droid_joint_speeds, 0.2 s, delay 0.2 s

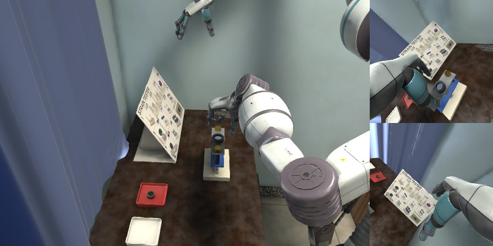R joints -4 146 -36 109 33 17 101, 529 -626 469, 0 0 -100, 100 0 0, 119, tips 21 -14 152, 30 130 154, 6 130 155. L joints 77 13 -91 110 37 -69 57, 499 -260 227, 1 -2 -100, -70 71 -3, 52, tips 21 -9 153, 21 -108 155, 9 -54 93. Torso joints 560. Base. Camera 786 710 976, -12 -80 -59, -99 16 -2

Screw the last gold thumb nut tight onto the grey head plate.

[0.01, 0.01, 0.00, 0.00, 0.00, 0.00, 0.00, 0.00, 0.000, 0.000, 0.000, 0.000, 0.000, 0.000, 0.000, 0.000, 0.000, -0.03, 0.33, 0.10, 0.32, -0.11, -0.41, 0.44, 0.51, 0.000, 0.000, 0.000, 0.000, 0.000, 0.000, 0.000, 0.000, 0.000, -0.003, 0.000, 0.000, 0.00]
